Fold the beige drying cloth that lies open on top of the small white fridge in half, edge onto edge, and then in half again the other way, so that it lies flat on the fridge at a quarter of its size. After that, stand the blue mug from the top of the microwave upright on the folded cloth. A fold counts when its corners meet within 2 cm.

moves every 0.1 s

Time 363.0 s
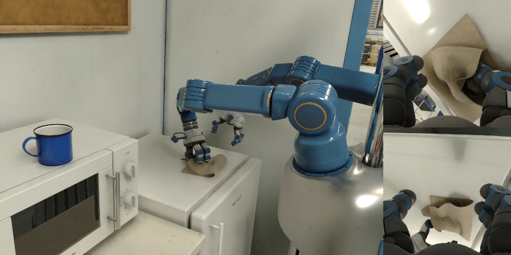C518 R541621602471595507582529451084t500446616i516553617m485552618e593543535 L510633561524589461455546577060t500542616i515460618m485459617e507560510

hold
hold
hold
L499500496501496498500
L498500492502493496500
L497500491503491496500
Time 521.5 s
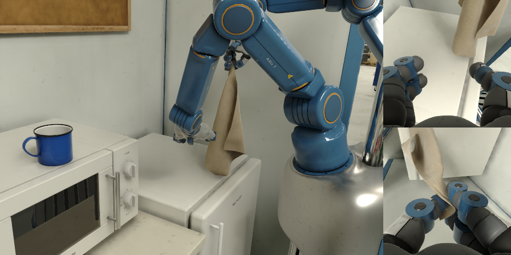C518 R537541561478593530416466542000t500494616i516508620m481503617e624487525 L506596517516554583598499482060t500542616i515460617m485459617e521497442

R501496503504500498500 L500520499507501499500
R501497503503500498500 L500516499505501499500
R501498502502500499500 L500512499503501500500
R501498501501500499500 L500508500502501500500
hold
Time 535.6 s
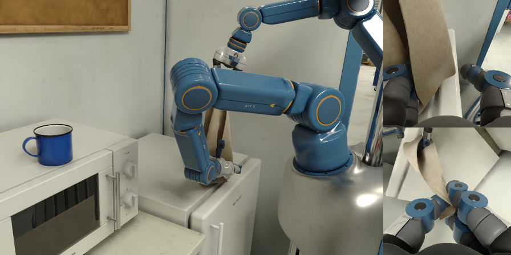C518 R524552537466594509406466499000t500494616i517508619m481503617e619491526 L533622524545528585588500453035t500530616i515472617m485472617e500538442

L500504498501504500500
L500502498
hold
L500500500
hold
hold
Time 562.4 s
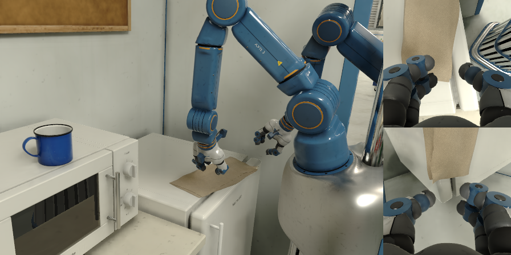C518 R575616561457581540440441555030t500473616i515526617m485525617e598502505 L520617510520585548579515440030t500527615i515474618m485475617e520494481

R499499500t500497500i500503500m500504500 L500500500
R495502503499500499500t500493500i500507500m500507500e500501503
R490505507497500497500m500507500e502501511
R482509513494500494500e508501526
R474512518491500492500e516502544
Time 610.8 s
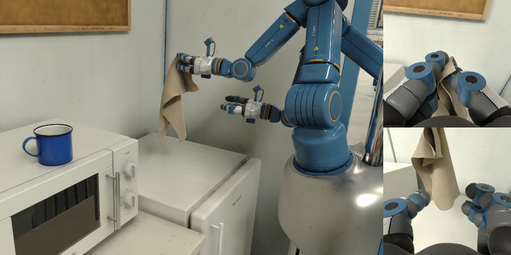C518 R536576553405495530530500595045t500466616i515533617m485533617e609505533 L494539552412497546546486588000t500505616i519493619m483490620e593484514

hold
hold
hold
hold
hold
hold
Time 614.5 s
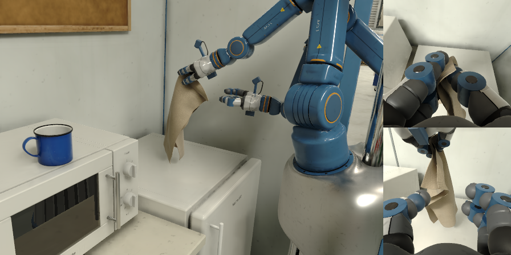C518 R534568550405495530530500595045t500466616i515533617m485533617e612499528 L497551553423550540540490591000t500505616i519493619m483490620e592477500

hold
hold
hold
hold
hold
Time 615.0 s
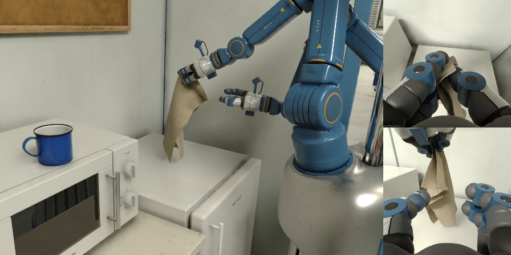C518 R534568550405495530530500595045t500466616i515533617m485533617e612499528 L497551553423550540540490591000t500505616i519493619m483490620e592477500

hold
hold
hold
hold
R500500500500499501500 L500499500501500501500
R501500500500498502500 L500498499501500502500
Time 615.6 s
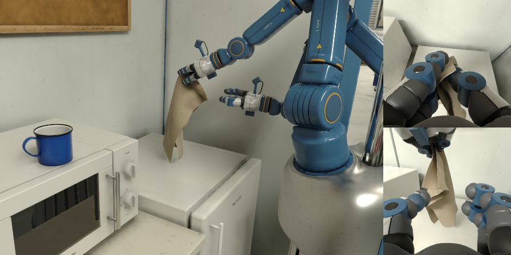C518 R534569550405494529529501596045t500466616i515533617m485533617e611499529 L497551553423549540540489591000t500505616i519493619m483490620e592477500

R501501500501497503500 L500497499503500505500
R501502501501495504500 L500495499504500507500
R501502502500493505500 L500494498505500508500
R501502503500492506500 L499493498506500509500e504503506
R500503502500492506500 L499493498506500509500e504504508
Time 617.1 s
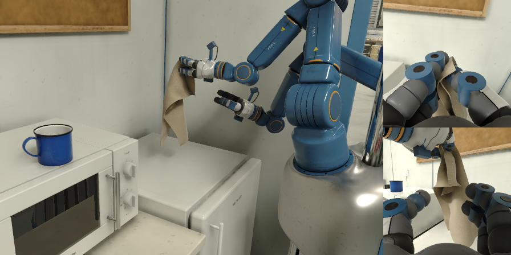C518 R530572557408462488486502599045t500466616i515533617m485533617e608522545 L496542551412497547547487587000t500505616i519493619m483490620e594485514

R488501508501492506500 L500498499502500503500
R489501507500493506500
R491501506500495505500 L500499499501500501500
R493500504500496503500
R496499502
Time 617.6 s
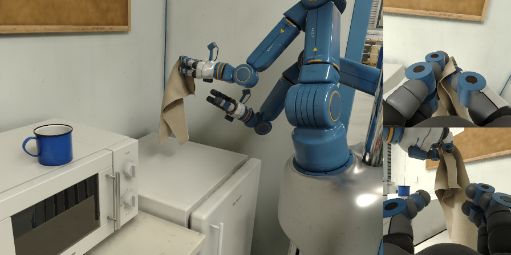C518 R524572560415454476473500596045t500466616i515533617m485533617e606533548 L496541551412493547547486587000t500505616i519493619m483490620e593486516

R498499501500499501500
hold
L500500500
hold
hold
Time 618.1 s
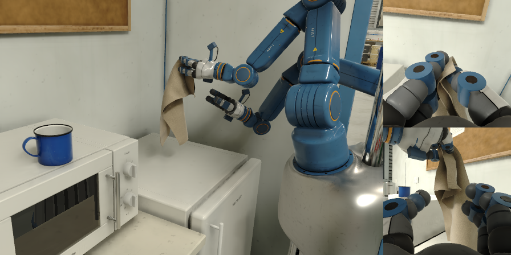C518 R524572561415453476473500596045t500466616i515533617m485533617e606534548 L496541551412493547547486587000t500505616i519493619m483490620e593486516

hold
hold
hold
hold
hold
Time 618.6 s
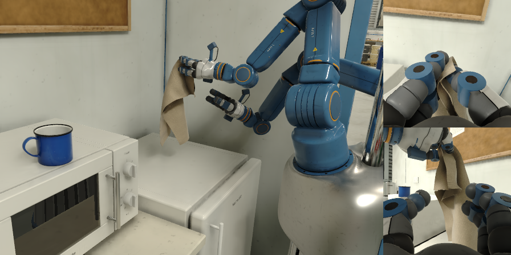C518 R524572561415453476473500596045t500466616i515533617m485533617e606534548 L496541551412493547547486587000t500505616i519493619m483490620e593486516

hold
hold
hold
hold
hold
R500500499500501500500t500496500i500503500m500504500
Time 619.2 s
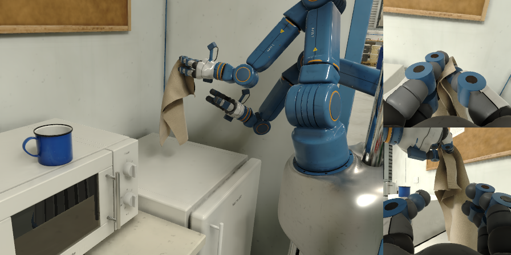C518 R524572561415453476473500596045t500466616i515533617m485533617e606534548 L496541551412493547547486587000t500505616i519493619m483490620e593486516

R500499498t500491500i500509500m500509500
R499498495501502501500t500486500i500514500m500514500
R498498494502503502500t500483500i500518500m500518500e495499495
R496497493502504503500t500484500i500516500m500516500
R494497493503505503500
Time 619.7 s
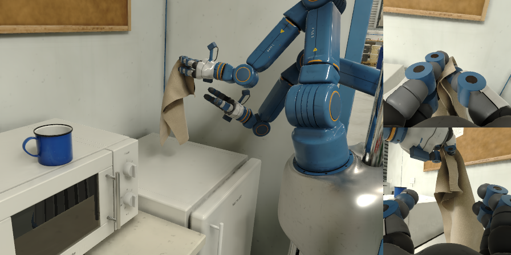C518 R523571558415451480479497598082t500447616i515551618m485551618e604533546 L496541551412493547547486587000t500505616i519493619m483490620e593486516

R493496493503505503500
R493496494503505503500m500503500
R492495495502506503500
R491495495502506504500
R490495496503505504500
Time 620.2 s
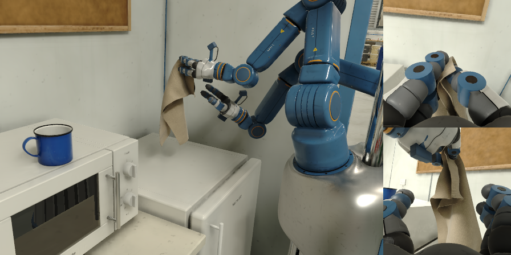C518 R518569555417446486489491599090t500443616i515555617m485555618e602533544 L496541551412493547547486587000t500505616i519493619m483490620e593486516

R490494497503505503500
R489493497502504502500
R488493498501503502500
R487493501
R485493504
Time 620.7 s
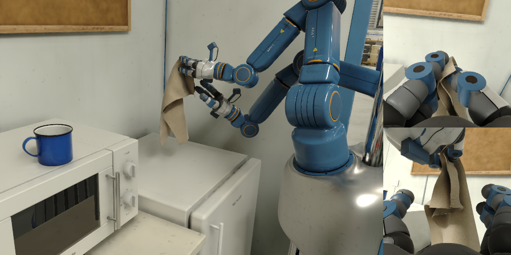C518 R512566554418443489495488599090t500443616i515555617m485555618e599535542 L496541551412493547547486587000t500505616i519493619m483490620e593486516

R483492508
R482492511
R484493510
R487494509
R491495506
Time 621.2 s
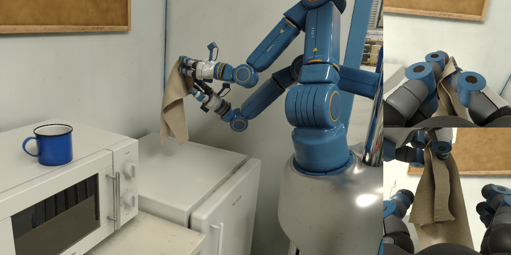C518 R503562559418443489495488599090t500443616i515555617m485555618e598539541 L496541551412493547547486587000t500505616i519493619m483490620e593486516

R495497504
hold
hold
hold
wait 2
R501500498t500502500i500497500m500498500
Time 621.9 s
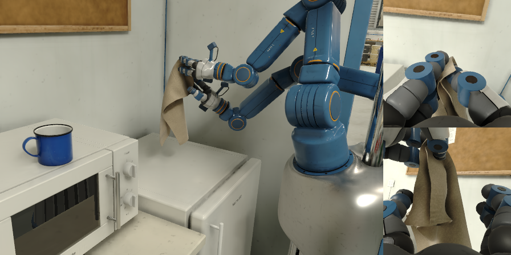C518 R502561560418443489495488599090t500443616i515555617m485555618e598540541 L496541551412493547547486587000t500505616i519493619m483490620e593486516

R502500497t500508500i500492500m500492500
R503500498t500511500i500488500m500489500
R503500499t500511500i500488500m500489500
R503500499t500511500i500488500m500488500
R503500498t500511500i500488500m500488500
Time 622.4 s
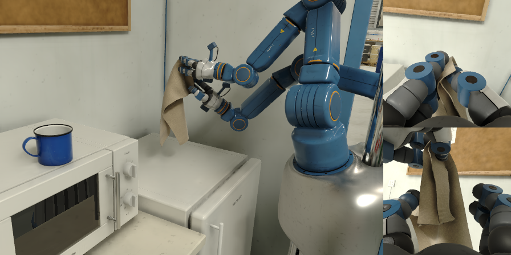C518 R503562559418443489495488599063t500456616i515541618m485542618e598539541 L496541551412493547547486587000t500505616i519493619m483490620e593486516

R503500498t500512500i500488500m500488500
R503499499t500512500i500488500m500488500
R503499499t500504499i500498499m500498499
R503500499t500507497i500494498m500494498
R503500499t500505500i500495500m500495500e498497497
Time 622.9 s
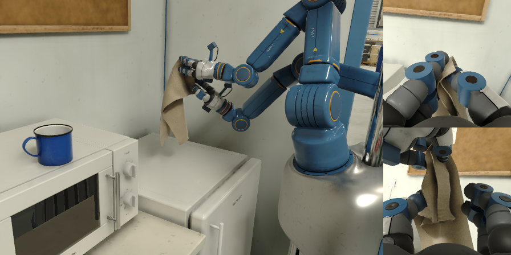C518 R505562559418443489495488599041t500468615i515531617m485531617e598538541 L496541551412493547547486587000t500505616i519493619m483490620e593486516

R503500499i500496500m500496500e498497497
R502500498t500503501i500497501m500496501e500498499
R502500498t500504499i500497499m500497499
Rt500510496i500492497m500492497
R501499499t500501500i500499500m500499500
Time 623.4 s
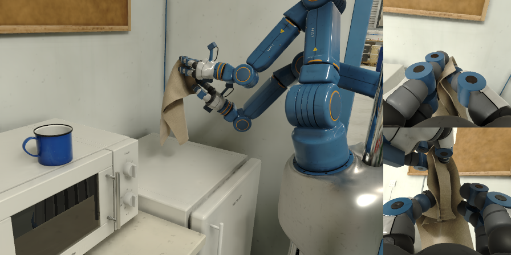C518 R506562558418443489495488599026t500476614i515524616m485525616e598536541 L496541551412493547547486587000t500505616i519493619m483490620e593486516

R502499499t500498501i500501501
R502500499
R502500499
hold
R501499501
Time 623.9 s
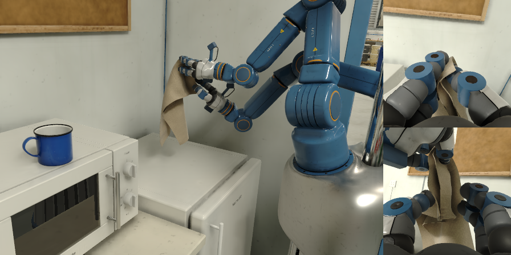C518 R507562558418443489495488599031t500473616i515526617m485526617e598536541 L496541551412493547547486587000t500505616i519493619m483490620e593486516

R502499502
hold
hold
hold
R498500500501501500500
R497500500502502501500
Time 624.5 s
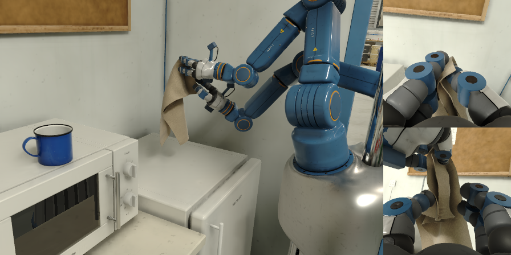C518 R507562559418443489496487599031t500472616i515526617m485526617e599536541 L496541551412493547547486587000t500505616i519493619m483490620e593486516

R495499501502503501500
R493499501502503502500
R492499501502504502500
R492499501503505502500
R492499502503504502500
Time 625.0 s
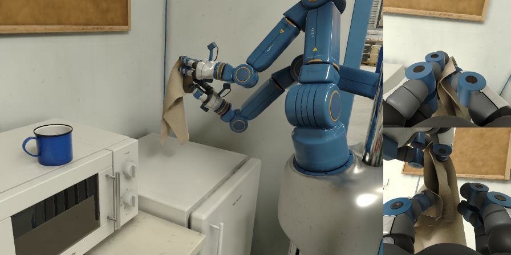C518 R503561559420441492502484599031t500472616i515526617m485526617e597539540 L496541551412493547547486587000t500505616i519493619m483490620e593486516

R492500502503504502500
R492499502503504502500
R492499501502504502500
R494499501502503501500
R497500500501502501500
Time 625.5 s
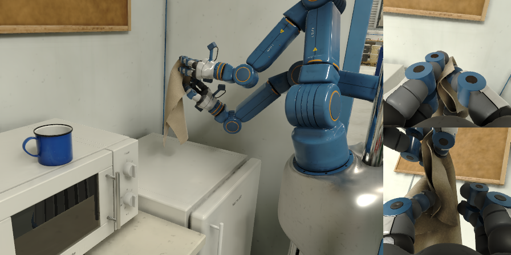C518 R499561560421438495510479597032t500472616i515526617m485526617e595545538 L496541551412493547547486587000t500505616i519493619m483490620e593486516

R499500500
hold
R500499500
hold
hold
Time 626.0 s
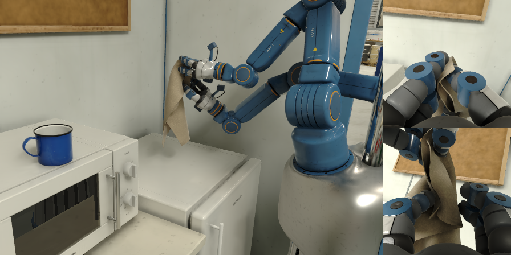C518 R498561560422438495511479597032t500472616i515526617m485526617e595545538 L496541551412493547547486587000t500505616i519493619m483490620e593486516

hold
hold
hold
hold
hold
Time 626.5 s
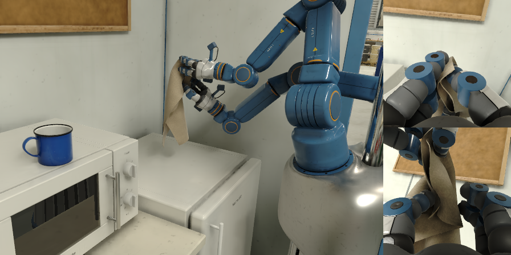C518 R498561560422438495511479597032t500472616i515526617m485526617e595545538 L496541551412493547547486587000t500505616i519493619m483490620e593486516

hold
hold
hold
hold
hold
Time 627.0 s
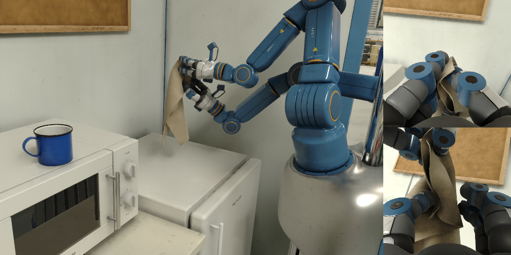C518 R498561560422438495511479597032t500472616i515526617m485526617e595545538 L496541551412493547547486587000t500505616i519493619m483490620e593486516

hold
hold
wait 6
R500499499t500494500i500506500m500506500
R500499498t500489500i500511500m500511500
R499499497
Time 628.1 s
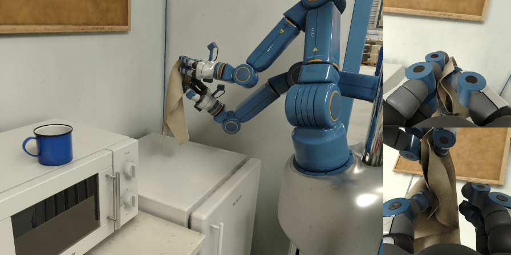C518 R498561560422438495511479597039t500468616i515530617m485530617e595545538 L496541551412493547547486587000t500505616i519493619m483490620e593486516

R499500497t500493500
R499500497i500504500m500504500
R499500497
R499499497
hold
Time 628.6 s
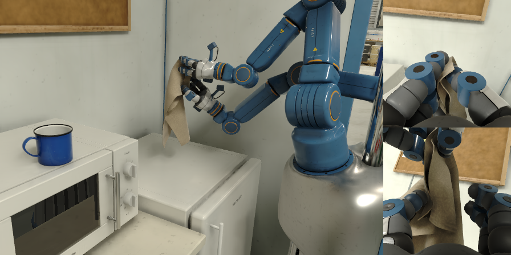C518 R498561559422438495511479597053t500461616i515537617m485537617e594545537 L496541551412493547547486587000t500505616i519493619m483490620e593486516

R499499499
hold
R500500499
hold
hold
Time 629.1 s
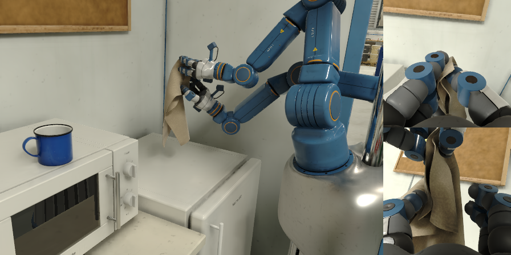C518 R497561558422438495511479597053t500461616i515537617m485537617e594545537 L496541551412493547547486587000t500505616i519493619m483490620e593486516

hold
hold
hold
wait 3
R502500499500501500500t500506500i500494500m500495500
R503500498501502500500t500511500i500489500m500489500
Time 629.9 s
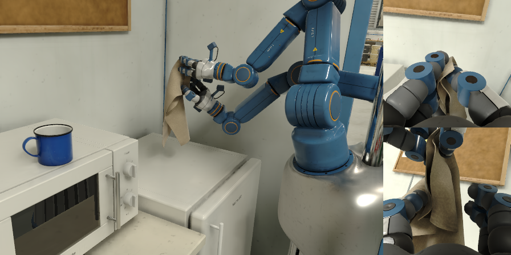C518 R498561558422438496512478597049t500464616i515535617m485536617e594545537 L496541551412493547547486587000t500505616i519493619m483490620e593486516

R505499497501503501500t500512500i500488500m500488500
R507499496500504501500t500511500i500488500m500488500
R507500496500504501500t500503499i500497499m500498499
R506500496500504501500t500508497i500494498m500494498
R504500496500504501500t500503500i500497500m500496500
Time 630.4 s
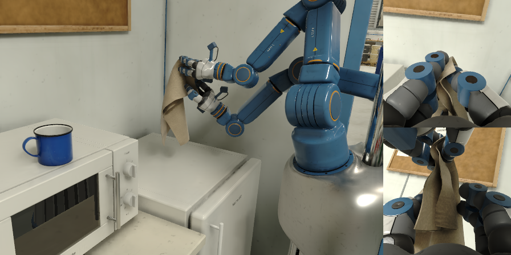C518 R501561557423437501519478596028t500475615i515525617m485525617e595541537 L496541551412493547547486587000t500505616i519493619m483490620e593486516

R502500496500503501500t500505499i500495499m500495499
R501501497t500508496i500492497m500493497
R501501498t500499500i501500500m499500500
R501501498t500503499i500497499m500497499
R501500498t500505498i500496498m500495498
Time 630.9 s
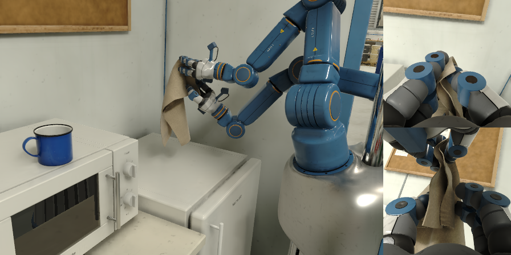C518 R502562555423436503522479595018t500480614i515520616m485520616e594541536 L496541551412493547547486587000t500505616i519493619m483490620e593486516

Rt500507497i500494498
Rt500505498i500496499
R500500499t500501500i500499500m500499500
Rt500498502i500501501m500501502
Rt500497502i500502501m500502502
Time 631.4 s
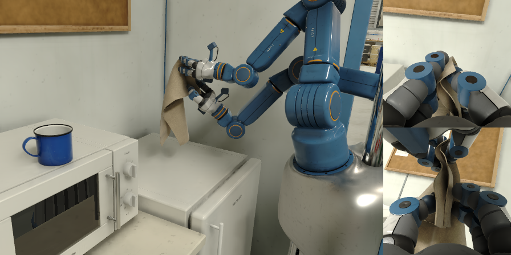C518 R502562555423436503522479595009t500485612i515515615m485516615e594540536 L496541551412493547547486587000t500505616i519493619m483490620e593486516

Rt500496503i500503502m500502502
Rm500502501
hold
Rt500498501
Ri500501501m500501501
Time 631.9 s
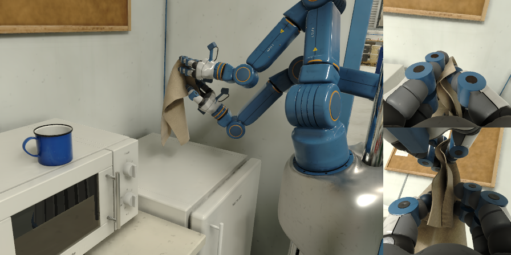C518 R502562555423436503522479595015t500481615i515518616m485518616e594540536 L496541551412493547547486587000t500505616i519493619m483490620e593486516

hold
hold
hold
hold
hold
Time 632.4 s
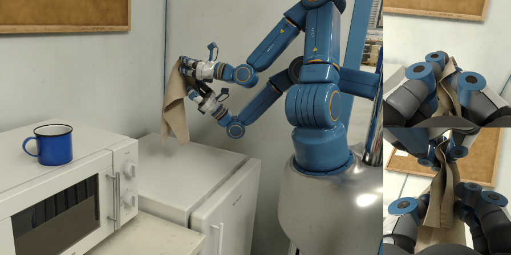C518 R502562555423436503522479595016t500480615i515519617m485519617e594540536 L496541551412493547547486587000t500505616i519493619m483490620e593486516

hold
hold
hold
hold
hold
hold
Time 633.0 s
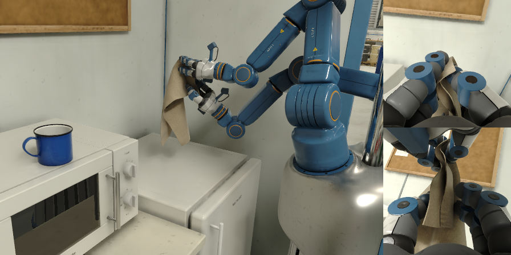C518 R502562555423436503522479595016t500480615i515519617m485519617e594540536 L496541551412493547547486587000t500505616i519493619m483490620e593486516

hold
hold
hold
hold
hold
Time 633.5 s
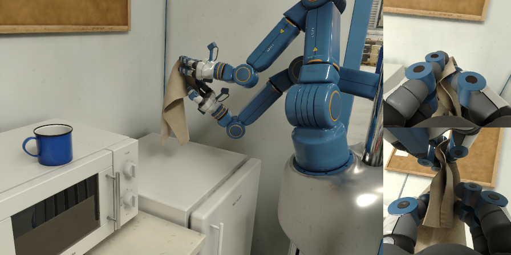C518 R502562555423436503522479595016t500480615i515519617m485519617e594540536 L496541551412493547547486587000t500505616i519493619m483490620e593486516

hold
hold
hold
hold
hold
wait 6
